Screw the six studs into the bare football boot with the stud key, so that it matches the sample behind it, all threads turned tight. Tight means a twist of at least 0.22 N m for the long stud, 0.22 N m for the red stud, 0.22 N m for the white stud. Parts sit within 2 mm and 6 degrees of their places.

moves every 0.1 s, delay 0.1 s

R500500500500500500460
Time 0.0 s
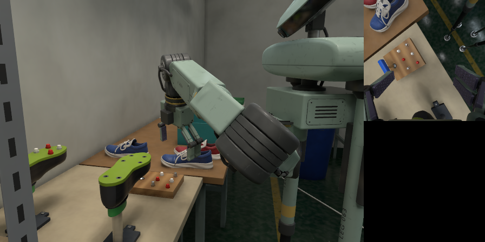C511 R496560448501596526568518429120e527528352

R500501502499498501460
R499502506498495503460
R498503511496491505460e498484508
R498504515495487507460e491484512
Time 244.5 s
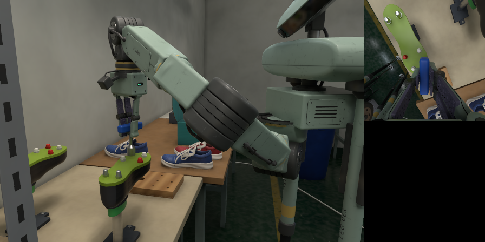C511 R465541428500600500428500569017e515519363

R500500500500553500500e503496500
R500500500500553500500e499501500
R500500500500554500500e499502500
R500500500500554500500e501499500
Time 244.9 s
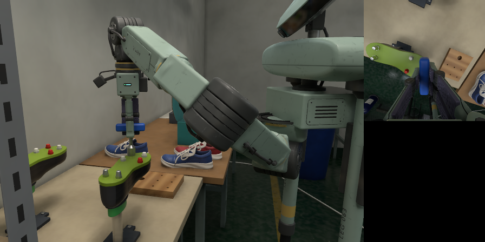C511 R465541428500600500497500600017e515519363

R500500500500553500500e501499500
R500500500500554501500e500500500
R500500500500554500500e500501500
R500500500500553500500e499501500
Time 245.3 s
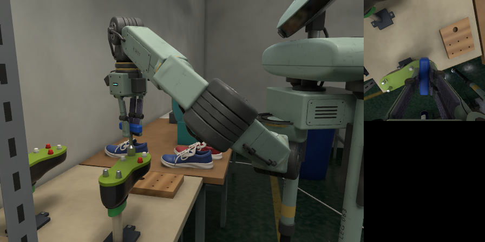C511 R465541428500600500569500573017e515519363

R500501500499553500500e500500500
R500501500500553501500e502497500
R500500500500554500500e499501500
R500500500500554500500e498502500
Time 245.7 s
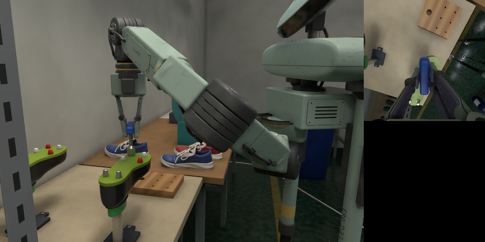C511 R466541428500600500600500504017e515519363

R500500500500552500500e501498500
R500500500500552500500e499502500
R500500500500546500500e500500500
R500500500500537500500e499501500
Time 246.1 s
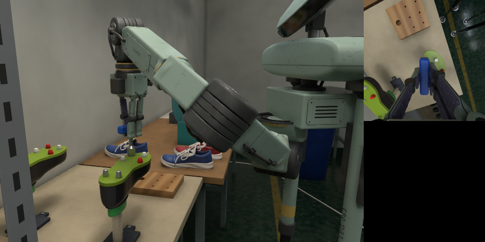C511 R466541428500600500574500432017e515520363

R500500500500530500500e503496500
R500500500500524500500e503496500
R500500500500520500500
R500500500500516500500
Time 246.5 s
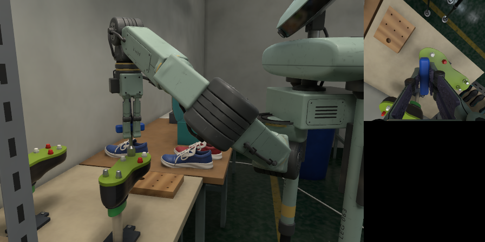C511 R465541428500600500536500407017e515519363

R500500500500510500500
hold
hold
R500497500500496500500
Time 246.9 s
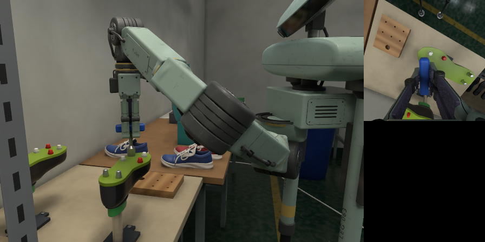C511 R466541428500600500523500403017e514521363

R500493500500492500500
R500486500500493501500
R500480502500495503500
R500486513500492507500
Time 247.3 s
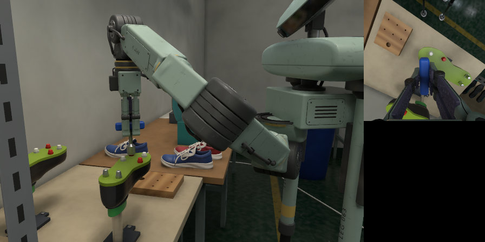C511 R465539428500600500530500405017e515518364

R499494524501489511500
R500501531503487513500
R500507533506486512500
R500512534507486511500e495503503
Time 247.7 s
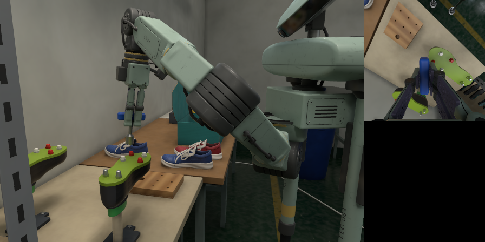C511 R465535437486599501543507410017e516513366

R500514536508485510500e487508505
R500517537509484507500e479513507
R501520537510484504500e479511510
R501524537510484501500e476514513
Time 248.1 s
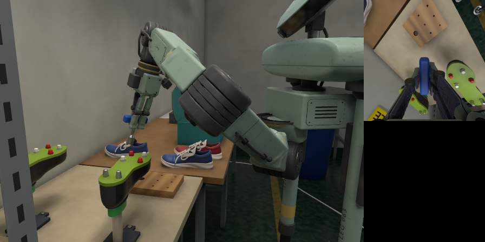C511 R465541452472596506560523423017e512515369

R501526536509484499500e474515516
R501529534508483496500e475513517
R501533530507483494500e473519518
R501536525506483493500e475521517
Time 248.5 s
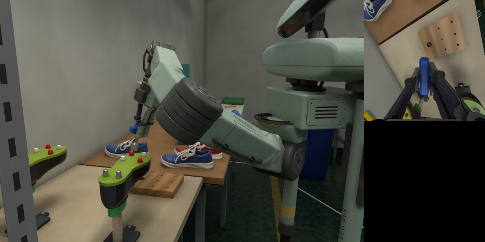C511 R465552467471595511577530443017e501520375

R501538520504483492500
R502537514502484492500
R501534507501486492500
R500529503500490494500
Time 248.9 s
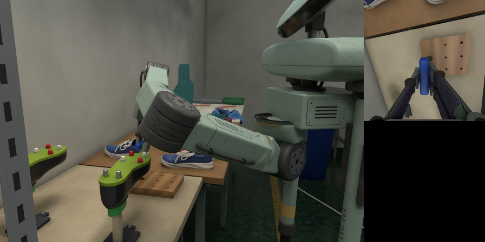C511 R466568476479597510591523466017e493526382

R500522501500494497500
R501510500500498499500
hold
hold
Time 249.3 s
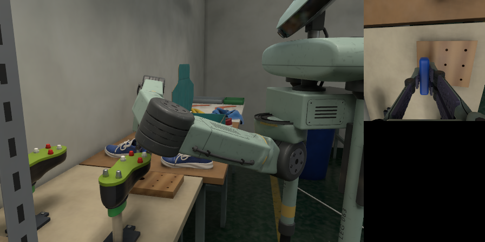C511 R466578477484598508595518476017e491529383

hold
R500504500500499500500
R500507499
R502507499
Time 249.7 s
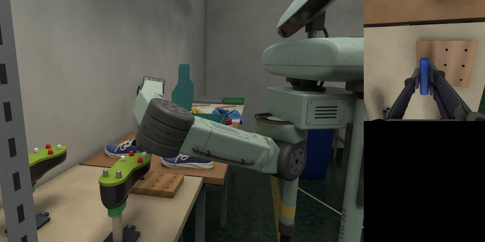C511 R466579476484598508596518476017e491529383

R502504499
R502502499500500499500
R501503500499500497500
R497505501497500494500
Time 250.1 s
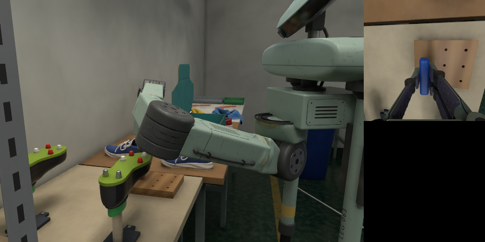C511 R467580476485599508596517477017e491530382

R495507503495500492500
R494508503495500491500
R494506503496500492500
R496504502498500495500
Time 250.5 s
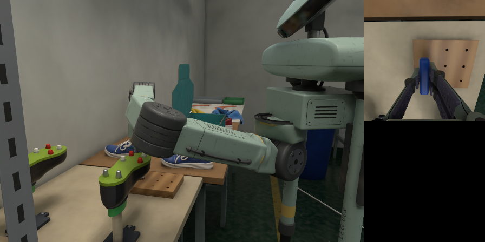C511 R464583477496600502597504476017e487531388

R498503501499500498500
hold
hold
R500501500500500500528
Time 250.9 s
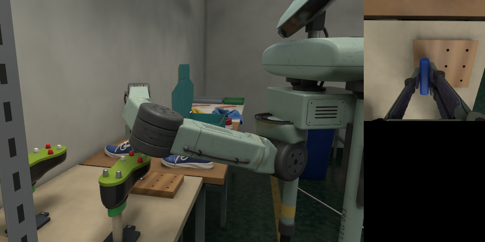C511 R464584477500600500597500476017e486532390

hold
hold
hold
hold
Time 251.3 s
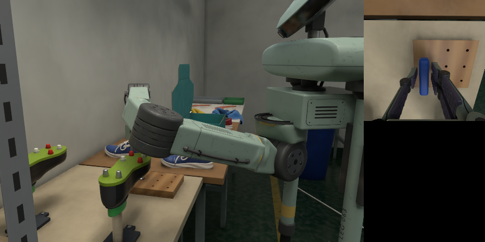C511 R464584477500600500597500476035e486532390

hold
R500498500
R500491500
R500483500
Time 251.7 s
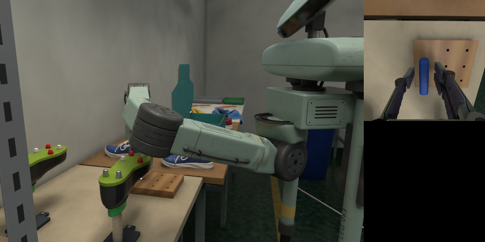C511 R464584477500600500597500476045e486532390

R499476501502500504500
R499474501504500508500
R500477500506500512500
R501480499507500515500
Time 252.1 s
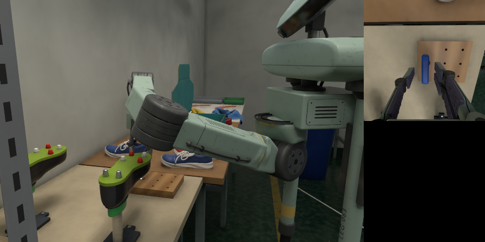C511 R463574478492600504597509476045e488528389

R504480498507500515500
R508475496507500514500
R517472491504500508500
R525471487
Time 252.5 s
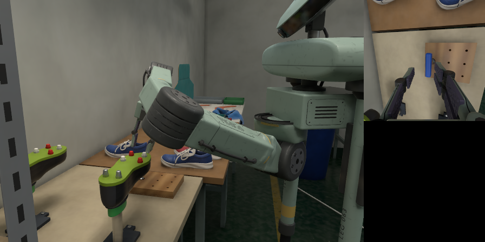C511 R466564476471595514592531478045e495524381

R524478488
R518486492
R509493496
hold
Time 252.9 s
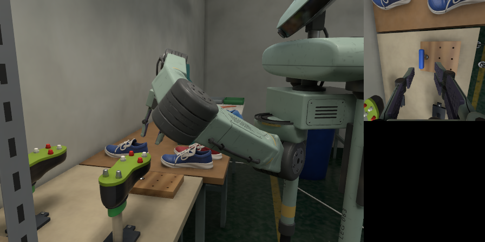C511 R475556472470594514592532478045e501520376

hold
R500501500500500499500
hold
hold
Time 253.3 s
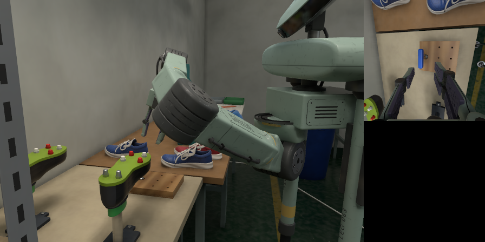C511 R475556472471595514592531478045e501520376

hold
hold
hold
hold
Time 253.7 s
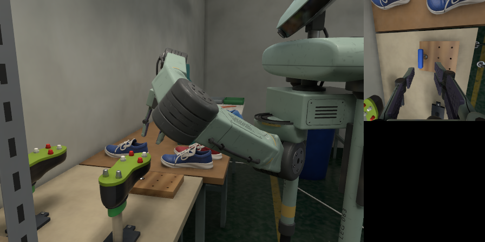C511 R475556472471595514592531478045e501520376

hold
hold
hold
hold
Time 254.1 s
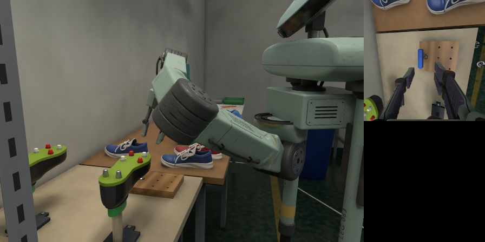C511 R475556472471595514592531478045e501520376

done
